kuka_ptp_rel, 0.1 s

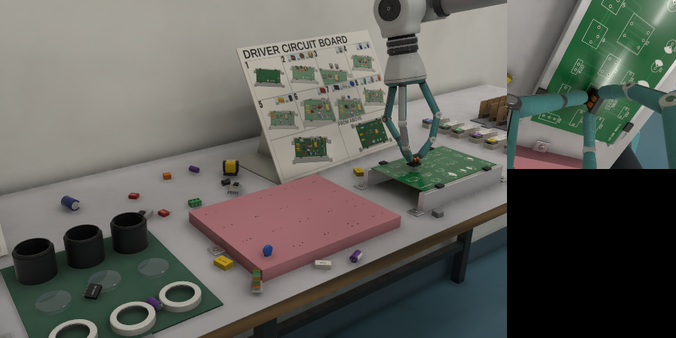R joints 73 96 -85 83 -83 90 12, 306 -611 67, -22 11 -97, -87 42 25, 18, tips 0 -12 198, 16 6 199, -17 6 199. Torso joints 344. Base. Camera 81 426 457, 46 -80 -38, -87 -50 0

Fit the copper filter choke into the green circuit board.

PTP_REL {A1 0.00, A2 -0.28, A3 0.13, A4 -0.32, A5 -0.17, A6 0.50, A7 -0.02}
GRIP(3.7)
